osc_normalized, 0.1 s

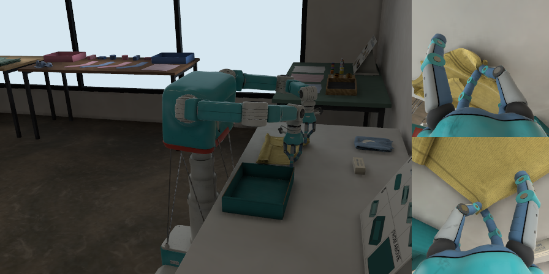R 469 -96 29, 0 0 -100, 100 7 0, 0, tips 0 -5 123, 75 0 122, 0 8 125, -75 0 122. L 496 148 48, 0 1 -100, 100 6 0, 0, tips 0 6 123, 75 0 122, 0 -6 123, -80 0 120. Base. Camera 699 -1791 781, -33 88 -35, 94 34 -4

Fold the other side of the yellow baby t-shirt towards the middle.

[-0.014, -0.002, 0.010, 0.000, 0.000, 0.000, 1.00, 0.000, 0.000, 0.000, 0.000, 0.000, 0.000, 0.000, 0.000, 0.000, 0.000, 0.000, 0.000, -0.034, 0.001, 0.032, 0.000, 0.000, 0.000, 1.00, 0.000, 0.000, 0.000, 0.000, 0.000, 0.000, 0.000, 0.000, 0.000, 0.000, 0.000, 0.000, 0.000, 0.000, 0.000]
